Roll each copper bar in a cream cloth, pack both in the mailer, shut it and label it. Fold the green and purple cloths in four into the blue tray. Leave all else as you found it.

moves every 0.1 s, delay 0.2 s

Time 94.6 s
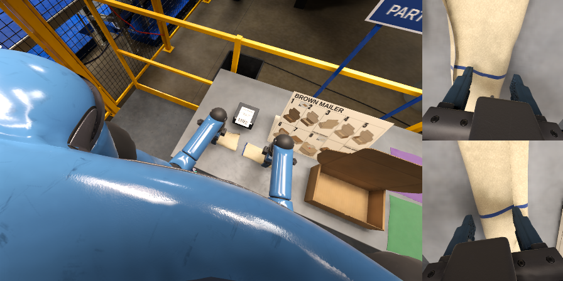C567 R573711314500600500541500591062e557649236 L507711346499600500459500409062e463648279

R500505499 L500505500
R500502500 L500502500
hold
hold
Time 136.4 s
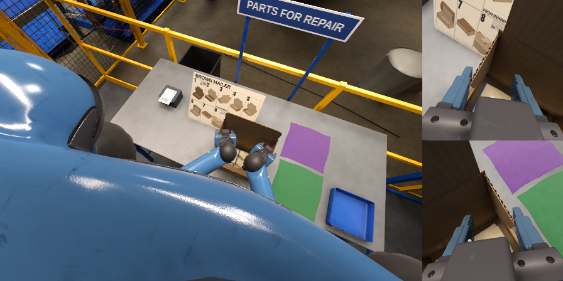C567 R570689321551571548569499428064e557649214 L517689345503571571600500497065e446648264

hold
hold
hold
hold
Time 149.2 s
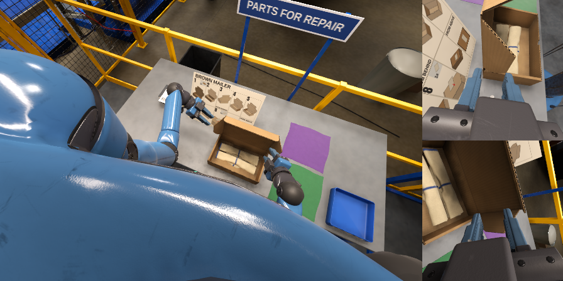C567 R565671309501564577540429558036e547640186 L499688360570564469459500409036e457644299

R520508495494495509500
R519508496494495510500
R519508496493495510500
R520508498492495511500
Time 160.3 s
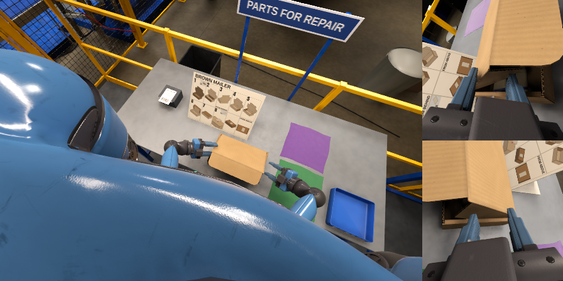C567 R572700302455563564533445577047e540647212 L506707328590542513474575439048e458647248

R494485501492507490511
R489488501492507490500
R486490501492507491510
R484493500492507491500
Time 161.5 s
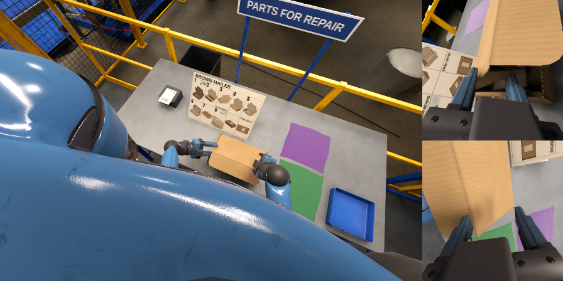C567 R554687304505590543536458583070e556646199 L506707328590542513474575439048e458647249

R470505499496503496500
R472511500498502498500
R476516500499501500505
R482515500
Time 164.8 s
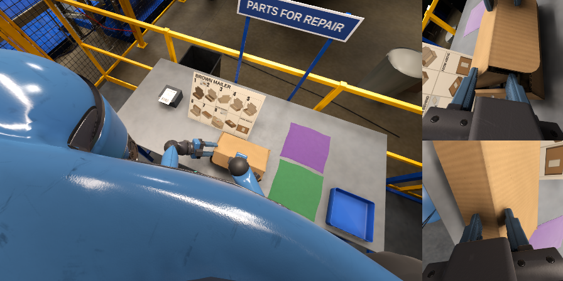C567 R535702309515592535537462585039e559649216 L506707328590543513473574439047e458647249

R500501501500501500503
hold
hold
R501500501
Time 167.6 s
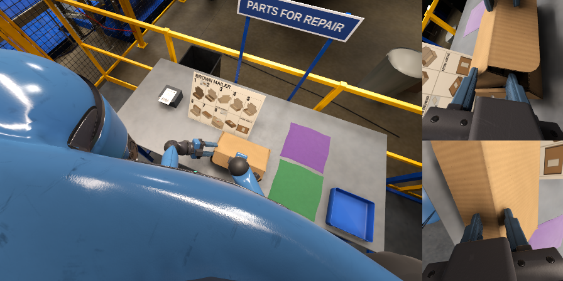C567 R535702309516592535538461584037e559649216 L506707328590543513473574439047e458647249

hold
hold
hold
hold
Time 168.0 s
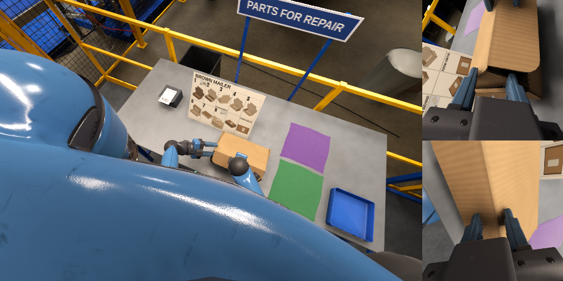C567 R535702309516592535538461584037e559649216 L506707328590543513473574439047e458647249

hold
hold
hold
hold
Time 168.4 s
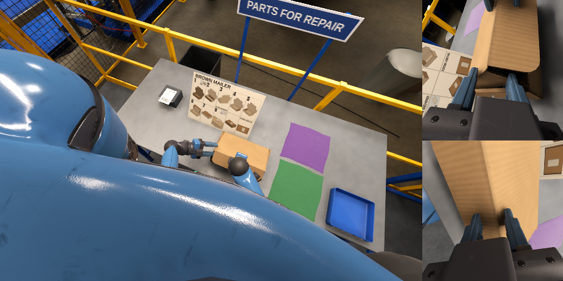C567 R535702309516592535538461584037e559649216 L506707328590543513473574439047e458647249

hold
hold
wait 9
L498500501498500501500
L496500502496500502500
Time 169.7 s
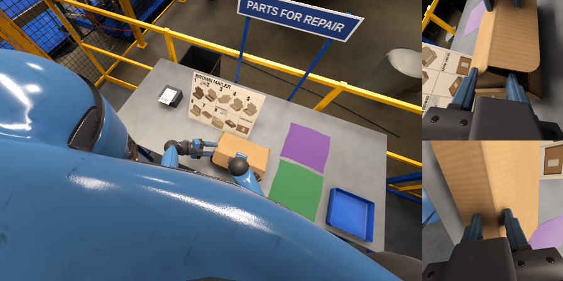C567 R535702309516592535538461584037e559649216 L506707328590543513473574439047e458647249

L494500504492500504500
L492499505490500505503
L492498507490500506500
L494498508489500508490
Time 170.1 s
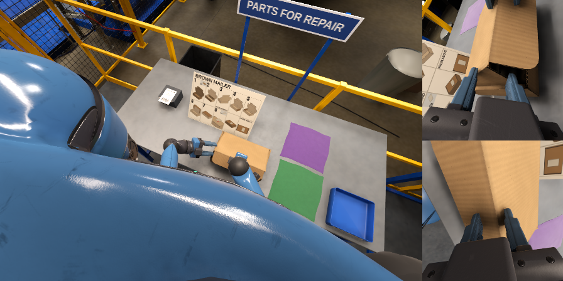C567 R535702309516592535538461584037e559649216 L504707329588547510471569434047e458647250

L497497514490499511500
L499496520492497513479
L502496526493496514500
L506496528492497515489
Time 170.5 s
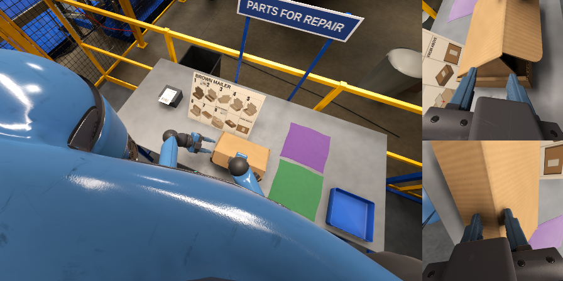C567 R535702309516592535538461584037e559649216 L502706333581558502464553424046e457648255

L510498529492497515500
L513501528492497514492
L521503526492497514500
L530504525493497515494
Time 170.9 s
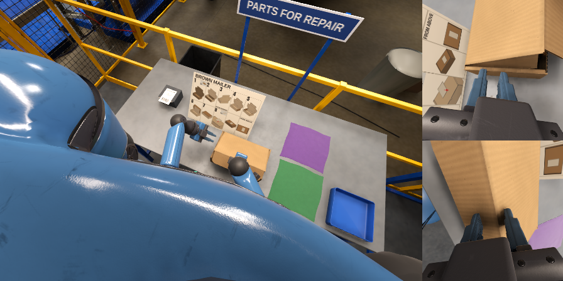C567 R535702309516592535538461584037e559649216 L504705345566575498458535416020e456649267

L536505521493497515500
L538505516493496513500
L538505509494497510500
L539506503496498507500
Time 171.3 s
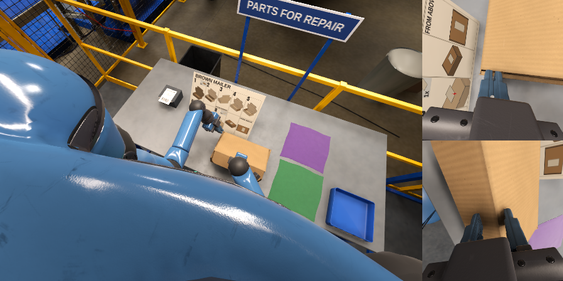C567 R535702309516592535538461584037e559649216 L516707355548587491456515411003e462648285

R500501501500500500500 L541509498498499505500
L542511495498500504500
L538512493498499503500
L531513492499499502500
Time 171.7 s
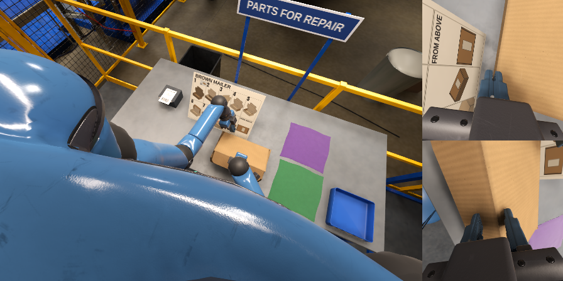C567 R535702309516592535538462584037e559649216 L534710357538592486458504409003e472644297

L523515492
L517515493500500500500
L511515495
L507514497
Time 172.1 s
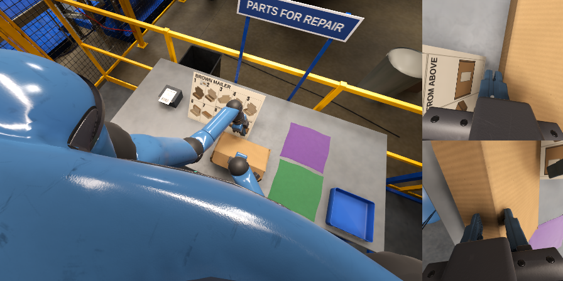C567 R534702309515592535538462584037e558649216 L548716354534593485459500409003e481640302

L504511498
L502507500
hold
hold
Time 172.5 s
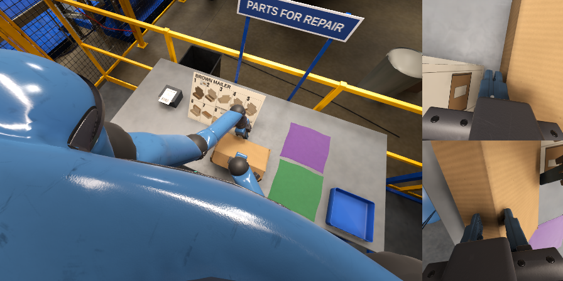C567 R535702309516592535538462584037e558649216 L552722352534593485459500409003e485637304

L500500500
hold
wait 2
L500500501
L500501501
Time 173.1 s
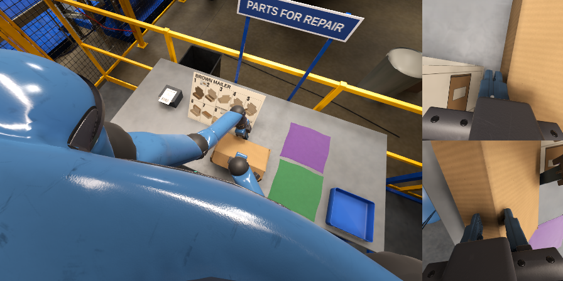C567 R535702309516592535538462584037e559649216 L552723352534593485459500409003e485637305

hold
hold
hold
L499500499
L499500498
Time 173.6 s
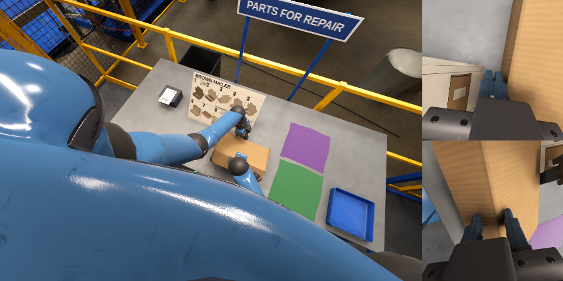C567 R535702309516592535538462584037e558649216 L552724352534593485459500409003e485637305

L498500497
R500501500500500500500 L498500495500499500500
R500501500499500500500 L498500495
R500501500499500501500 L498500496
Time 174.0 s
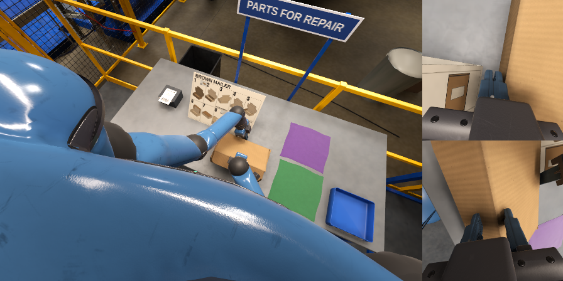C567 R535702309516592535538462584037e558649216 L552724351534593485459500409003e485638304

R500500501499500501500 L497500495
R500500501499500501500 L497500494
R500500501499500500500 L496501493
R500500501499500500500 L496501493
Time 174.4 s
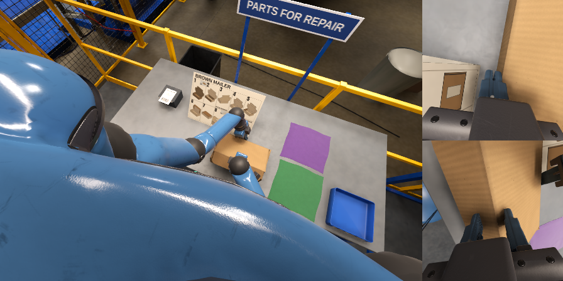C567 R534702309515593533538464585038e558649216 L551723349535593486460501408002e483639301

R500501501499500501500 L496501492
L496502493
R501501502499500500500 L496502493498501501500
L496502494
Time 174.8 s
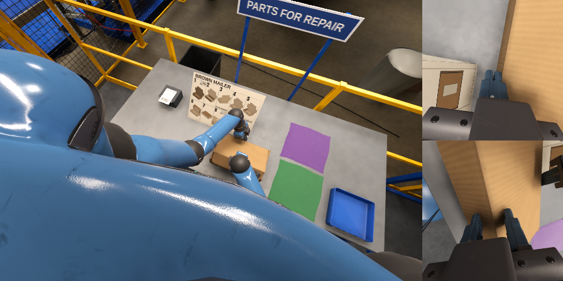C567 R534702309513594531538466586038e558649217 L550723348535593486460502408002e481641299

hold
L497502495
hold
hold
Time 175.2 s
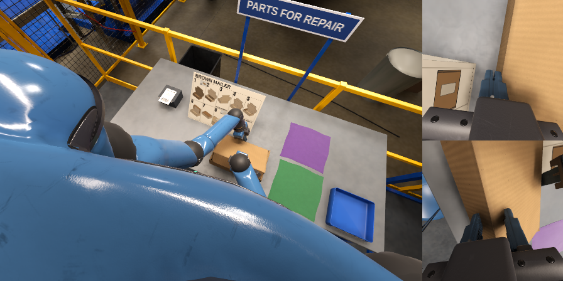C567 R534702309513595530538468587038e557649218 L549723348535593486460501408002e481641299

hold
hold
hold
hold
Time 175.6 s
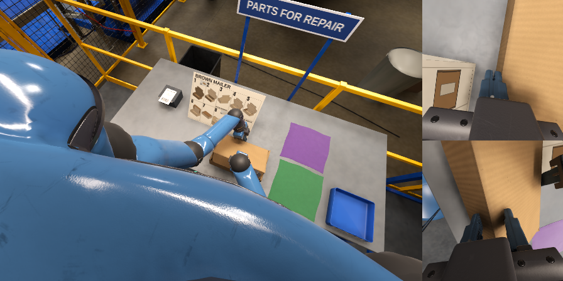C567 R534702309513595530538468587038e557649218 L549723348535593486460501408002e481641299

hold
hold
hold
hold
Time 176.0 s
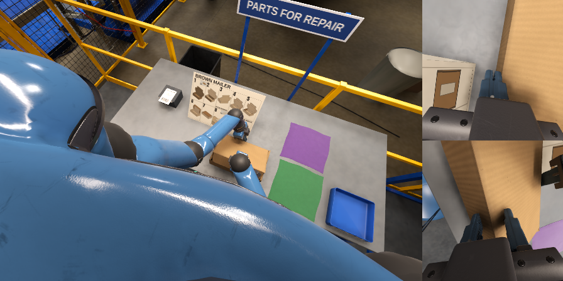C567 R534702309513595530538468587038e557649218 L549723348535593486460501408002e481641299

hold
hold
hold
hold
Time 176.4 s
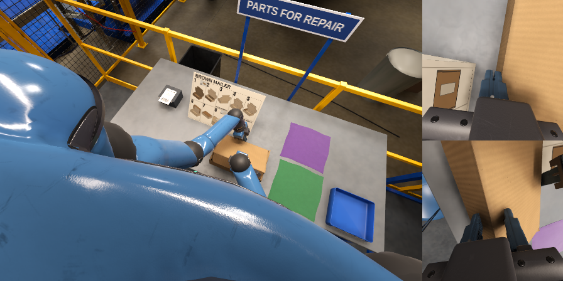C567 R534702309513595530538468587038e557649218 L549723348535593486460501408002e481641299

hold
hold
hold
hold
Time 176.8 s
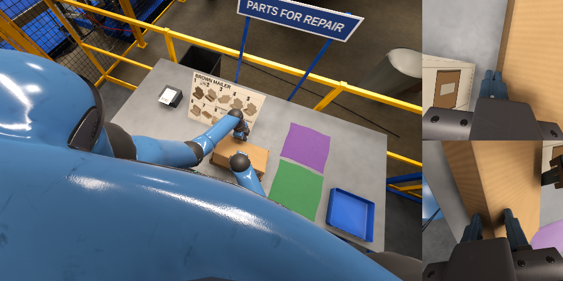C567 R534702309513595530538468587038e557649218 L549723348535593486460501408002e481641299

hold
hold
hold
hold
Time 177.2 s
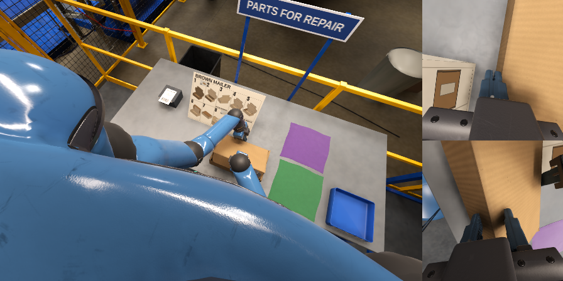C567 R534702309513595530538468587038e557649218 L549723348535593486460501408002e481641299

hold
hold
hold
hold
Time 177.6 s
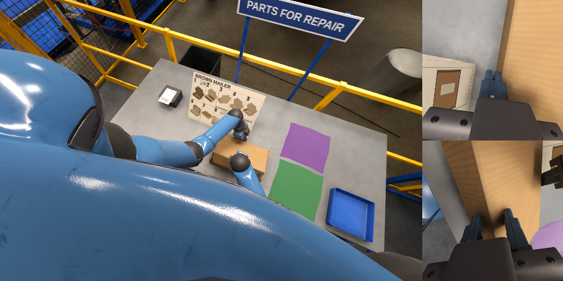C567 R534702309513595530538468587038e557649218 L549723348535593486460501408002e481641299

hold
hold
hold
hold
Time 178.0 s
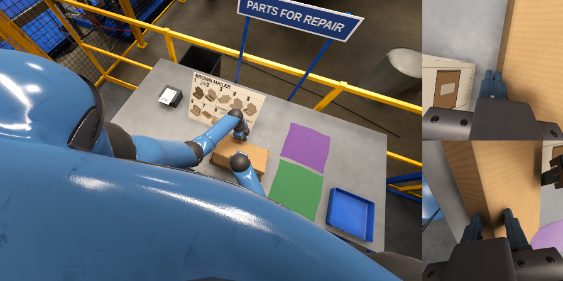C567 R534702309513595530538468587038e557649218 L549723348535593486460501408002e481641299

hold
hold
hold
hold
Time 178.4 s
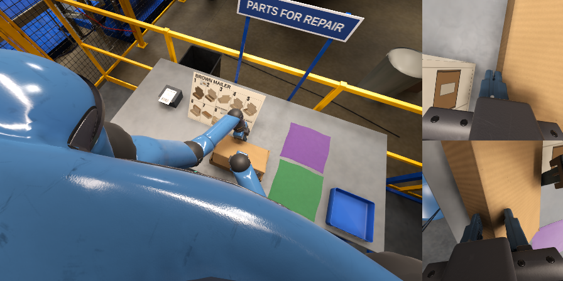C567 R534702309513595530538468587038e557649218 L549723348535593486460501408002e481641299

hold
hold
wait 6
R500501502503500499496
R500502502505500498494
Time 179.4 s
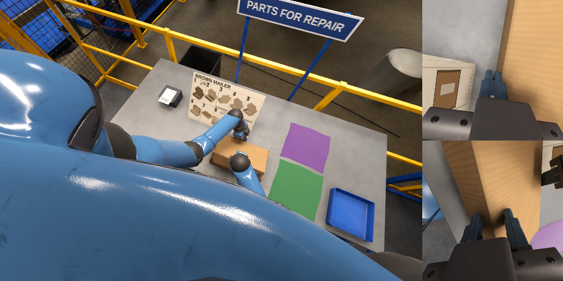C567 R534702309513595530538468587038e557649218 L549723348535593486460501408002e481641299

R500503502506500498500
R501503502506500498500
R501502502506501498500
R501501503506501497500
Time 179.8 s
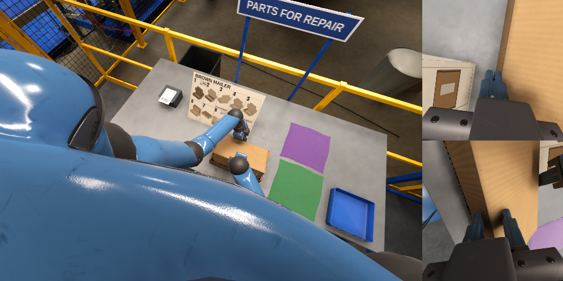C567 R534703309515593534537463585033e558649216 L549723348535593486460501408002e481641299

R501501503506500497500
R501501503506500498503
R501501503504500498500
hold
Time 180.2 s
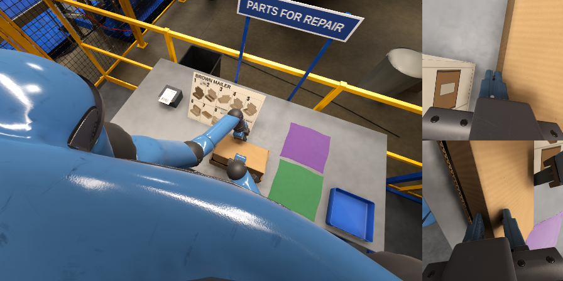C567 R534703309518589541536455582033e560648214 L549723348535593486460501408002e481641299

hold
R501501503502501500503
R501500503502500500494
R501500503501500499500
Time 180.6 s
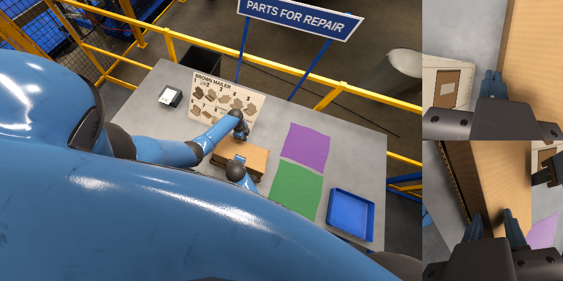C567 R534703309519588543535453581036e561648213 L549723348535593486460501408002e481641299

hold
R501500502501500500504
hold
hold
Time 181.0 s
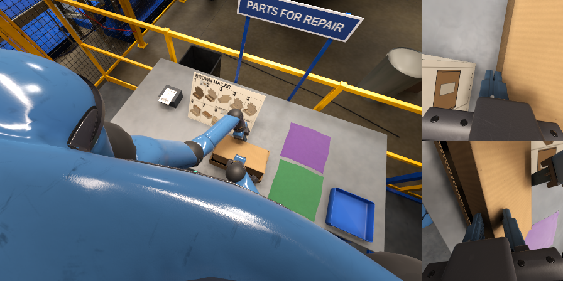C567 R534703310519588544535452581031e561648213 L549723348535593486460501408002e481641299

R501502502502501499500
R501504501503501498500
R500506501504500498500
R500507500505500498500
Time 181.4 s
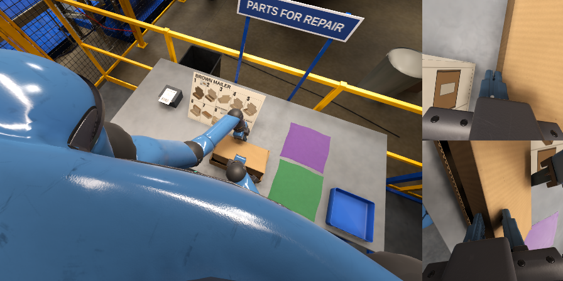C567 R534704309519588544536452580031e561648213 L549723348535593486460501408002e481641299

R500508500506500497500
R500508500506500497500
R500508500506500497500
R500509499506501497500
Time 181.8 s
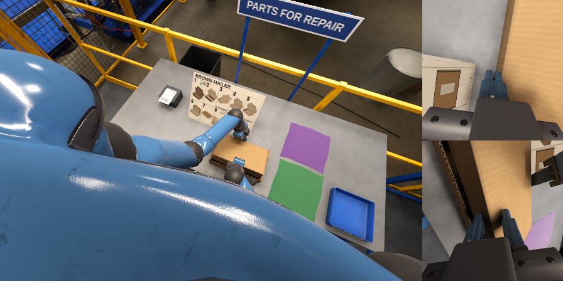C567 R534706309521584549534446577031e562648212 L549723348535593486460501408002e481641299

R500509499506501497500
R500508500505500498515
R500507499502500500505
R499505499498500501513
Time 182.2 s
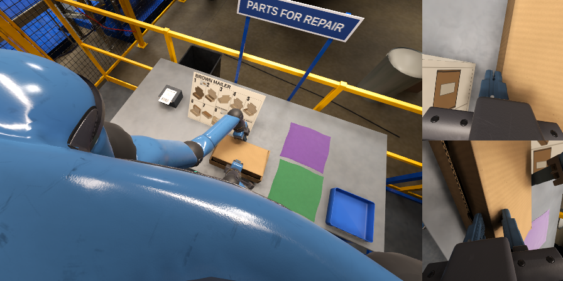C567 R534710307525579556532439572031e564648211 L549723348535593486460501408002e481641299

R499504498495500502500
R499504497493500503519
R498503496493501503500
R498502496493501503509
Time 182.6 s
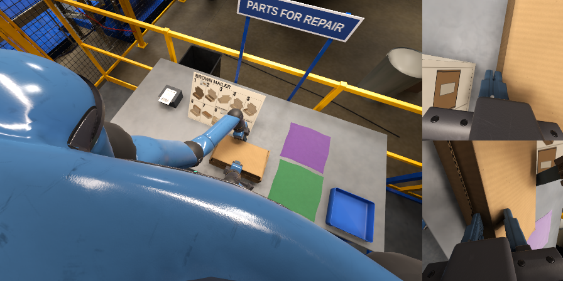C567 R533712306523581554533441574037e564648211 L549723347535593485460501408002e480641298

R498502496493500503500
R498502496494499503503
R498502497494500503500
R499502497495500502500
